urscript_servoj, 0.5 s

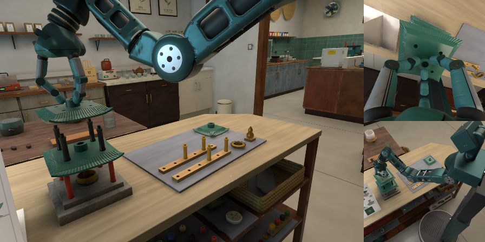R joints -2 48 85 31 -103 144, 615 72 269, 0 0 -100, -60 -80 0, 25, tips 0 -19 152, 19 11 152, -18 10 151. Torso joints 758. Base. Camera 164 429 360, 40 -87 -30, -91 -40 -4
servoj([-0.0289, 0.8346, 1.4767, 0.5471, -1.7979, 2.5084])
rq_move(212)
set_thumb([0.000, -0.019, 0.152])
set_index([0.019, 0.011, 0.152])
set_middle([-0.018, 0.010, 0.151])
set_torso([0.758])
set_base([0.000, 0.000, 0.0000])

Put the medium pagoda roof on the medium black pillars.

servoj([-0.0406, 0.7948, 1.5054, 0.4857, -1.7450, 2.5727])
rq_move(238)
set_thumb([0.000, 0.001, 0.141])
set_index([-0.007, -0.003, 0.136])
set_middle([0.007, -0.003, 0.136])
set_base([0.000, 0.000, -0.0002])
